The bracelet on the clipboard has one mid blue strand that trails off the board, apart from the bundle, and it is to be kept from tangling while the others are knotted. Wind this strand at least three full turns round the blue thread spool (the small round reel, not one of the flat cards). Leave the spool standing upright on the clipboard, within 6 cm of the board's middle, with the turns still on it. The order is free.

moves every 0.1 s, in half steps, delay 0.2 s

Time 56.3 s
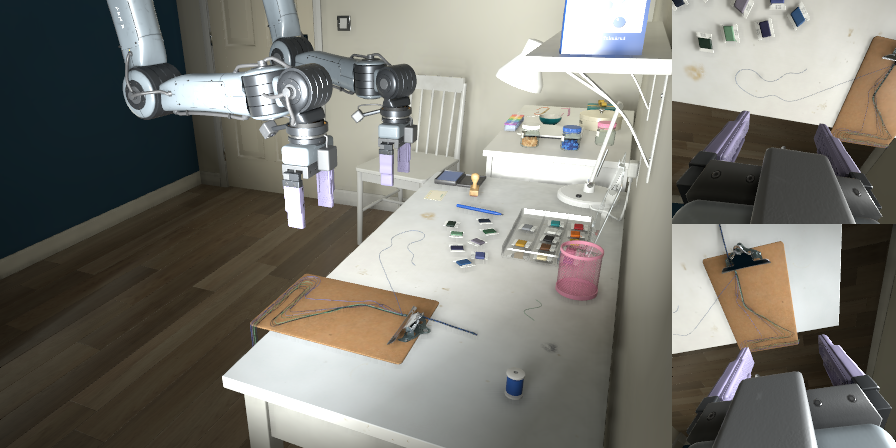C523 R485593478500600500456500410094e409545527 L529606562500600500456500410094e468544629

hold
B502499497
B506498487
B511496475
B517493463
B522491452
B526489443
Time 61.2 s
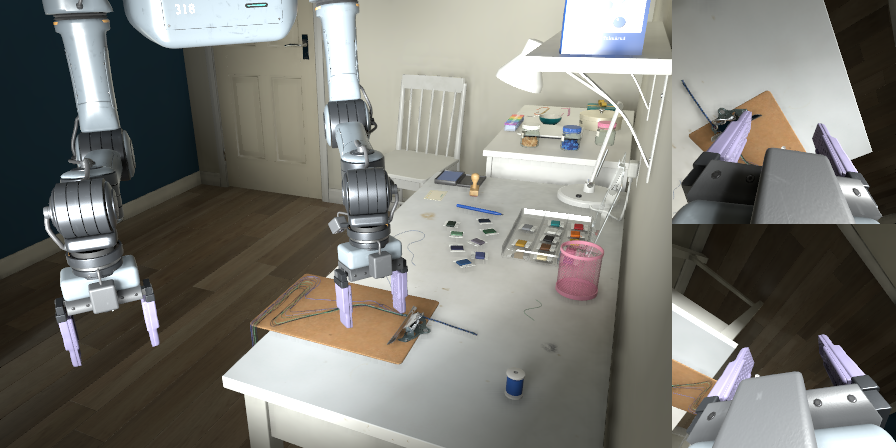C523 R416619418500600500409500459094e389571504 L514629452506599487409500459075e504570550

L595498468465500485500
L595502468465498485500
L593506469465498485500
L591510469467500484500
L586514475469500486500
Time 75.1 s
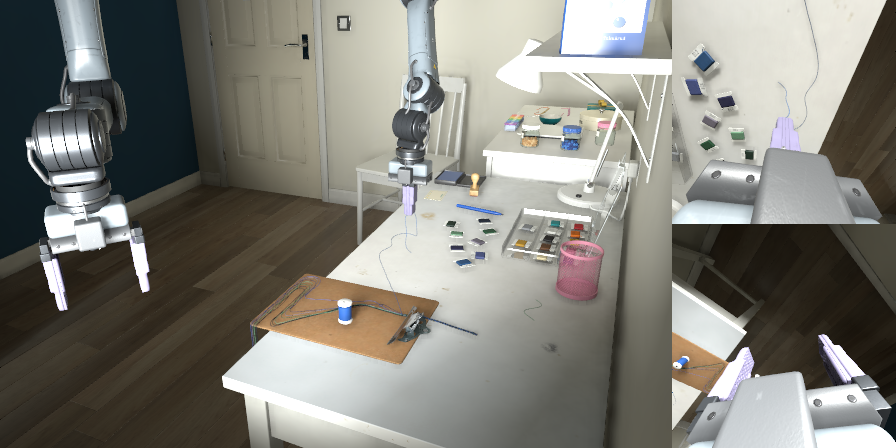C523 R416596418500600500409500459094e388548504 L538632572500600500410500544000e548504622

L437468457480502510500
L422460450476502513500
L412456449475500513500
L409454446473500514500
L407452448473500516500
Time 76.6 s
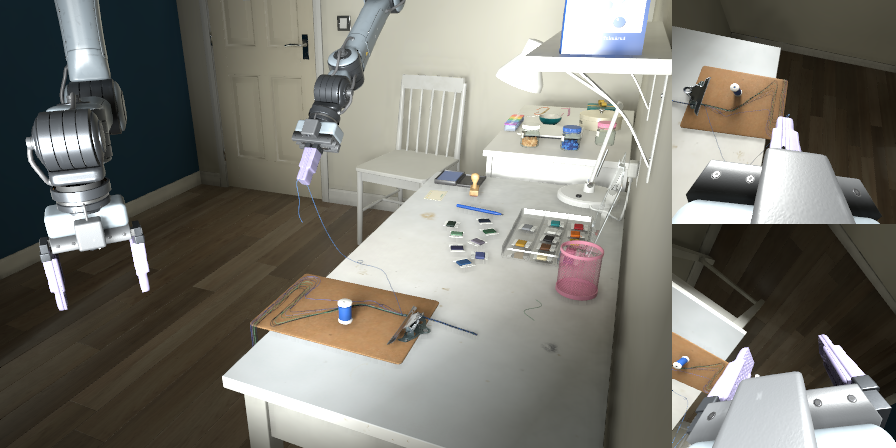C523 R416596418500600500409500459094e388548504 L471591526466568435411500546000e526509633

L432450423473502514500
L438454417478502512500
L447456413486500508500
L457460408493500504500
L466466404
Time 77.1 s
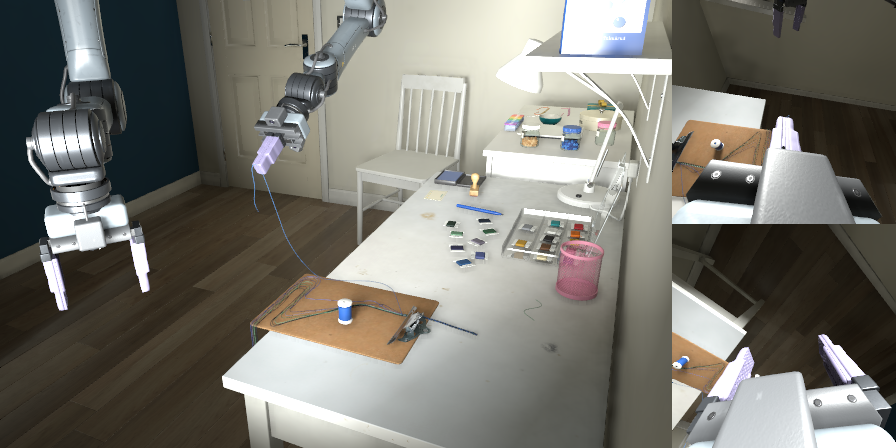C523 R416596418500600500409500459094e388548504 L456579505460551424411500546000e512523626

L479476398
L490482395
L507488395
L519496395
L535498398
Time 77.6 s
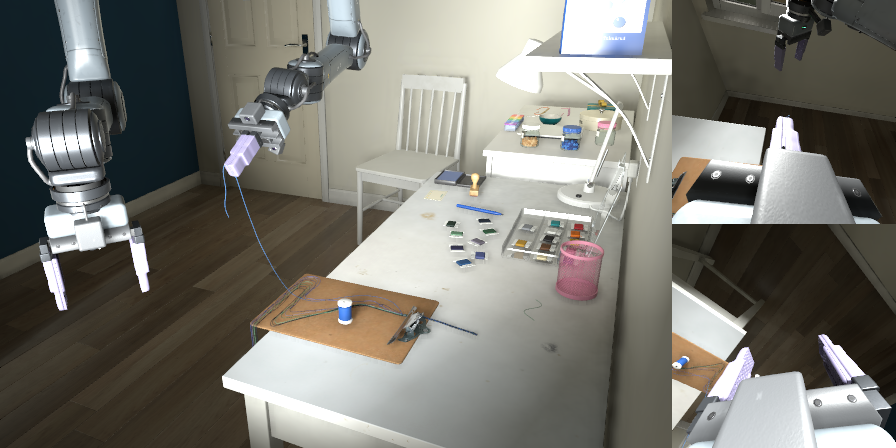C523 R416596418500600500409500459094e388548504 L451573477460550424412500547000e503540604

L546498403
L561498411
L571498419
L581496431e536504434
L590496443
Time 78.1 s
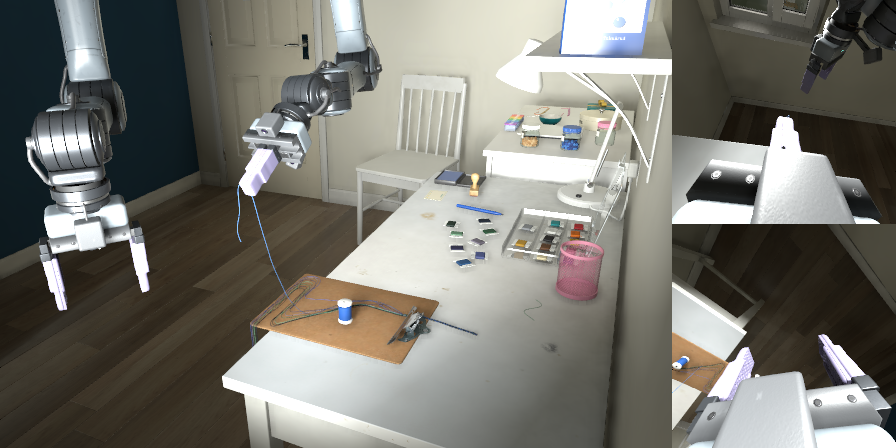C523 R416596418500600500409500459094e388548504 L468572449460550424412500547000e510547579

L597496459
R500500500 L603494476
L608494492
L607496506
L605498521
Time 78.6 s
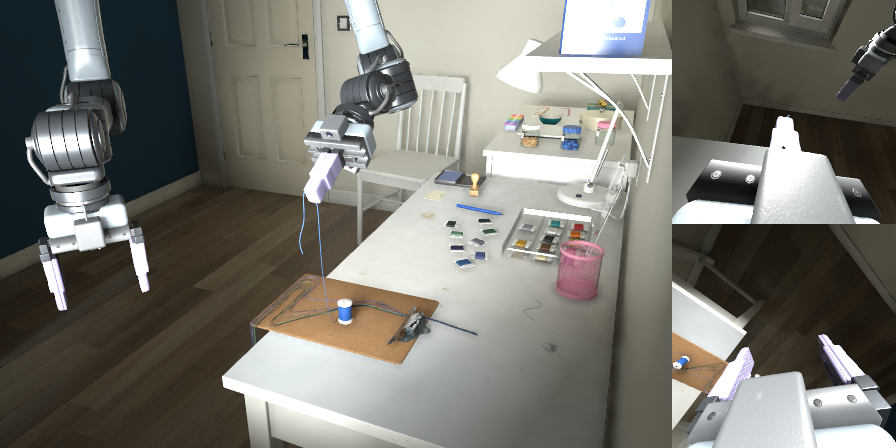C523 R416596418500600500409500459094e388548504 L493571442460550424412500547000e525545570

L601498537
L593496552
L584496564
L573498578
L561498587e517468580
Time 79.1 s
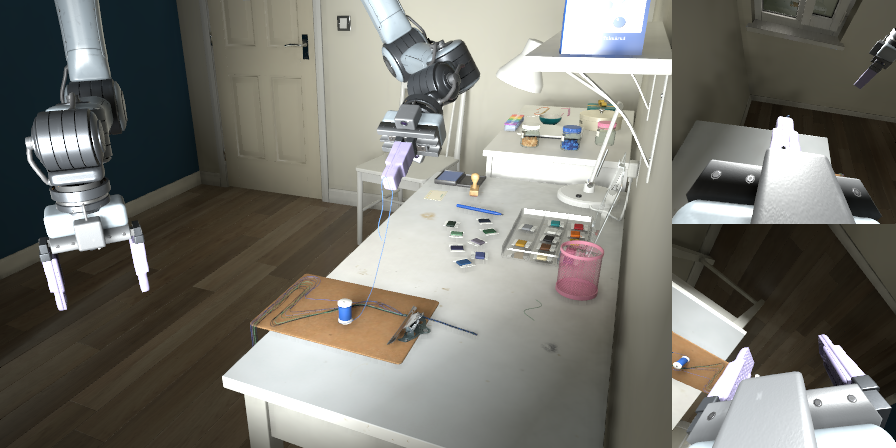C523 R416596418500600500409500459094e389548504 L520570454460550424412500547000e539537581

L543498598
L528498602
L512498605
L495498605
L479502605
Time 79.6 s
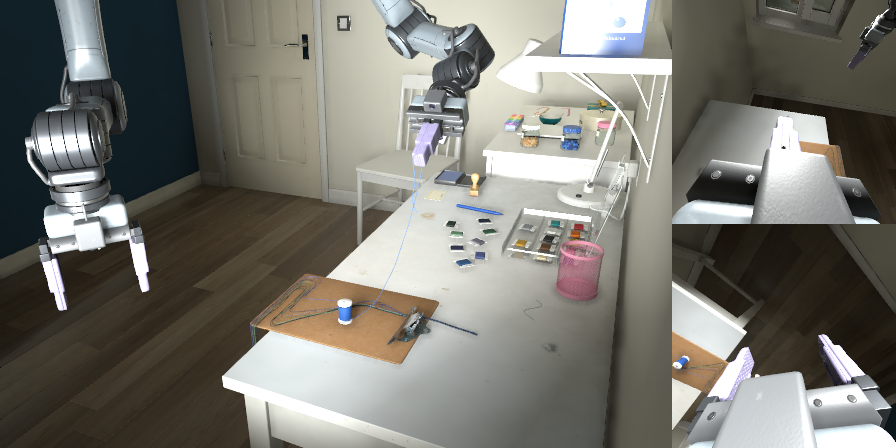C523 R416596418500600500409500459094e389548504 L530569481460550424412500547000e540526606

L465506601
L448508593
L433508582
L419508567
L408508552e419478547
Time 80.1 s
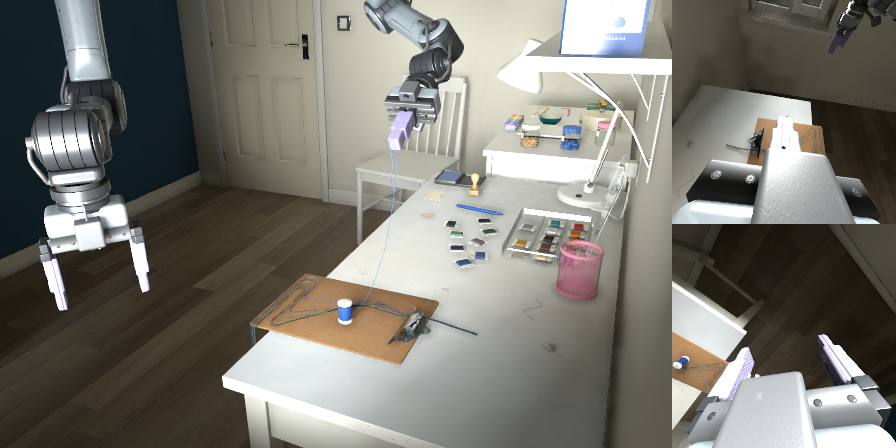C523 R416596418500600500409500459094e389548504 L516570509460550424412500547000e525514629

L399506533
L394506514
L395508493
L398508474
L407506455
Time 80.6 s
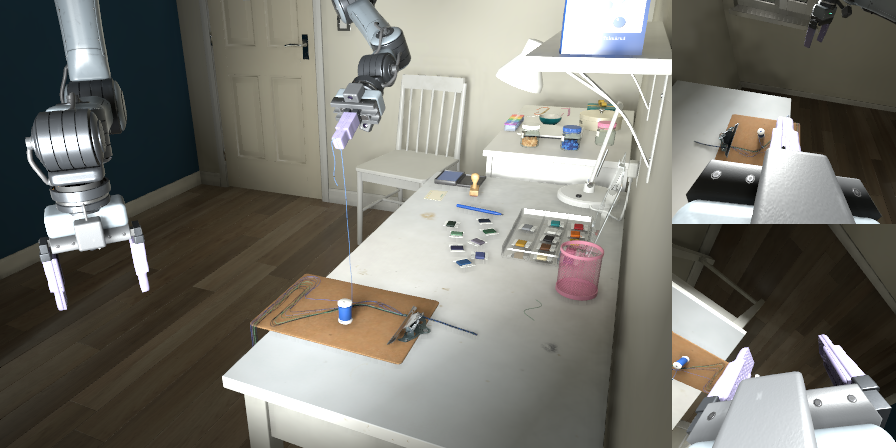C523 R416596418500600500409500459094e388548504 L490572514460550424411500547000e504512637

L418504443
L439502444
L460502453
L482502472
L495500491
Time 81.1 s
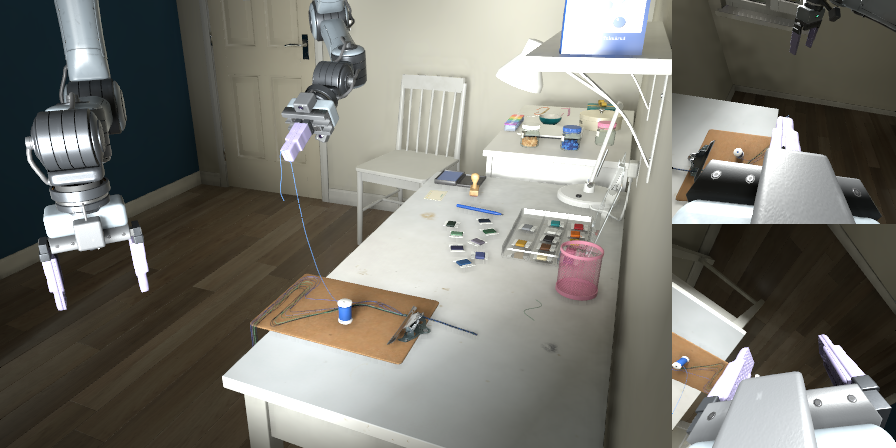C523 R416596418500600500409500459094e388548504 L471573499460550424412500547000e491523627

hold
hold
hold
hold
hold
